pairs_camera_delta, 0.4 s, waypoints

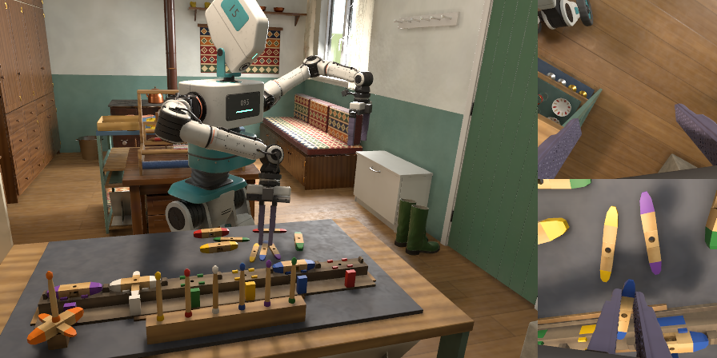R -10 185 1211, -7 100 -5, 100 6 -8, 17. L 383 -168 1760, -3 95 31, 58 -23 78, 128. Base. Camera 630, 3 -95 -31

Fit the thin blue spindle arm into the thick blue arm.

R: position x=+44 y=+2 z=+15 rotation rx=+1.0 ry=-18.1 rz=-6.3 grip=-17 | L: position x=+0 y=+0 z=+0 | base forward=+0 left=+0 turn_left=+0.0
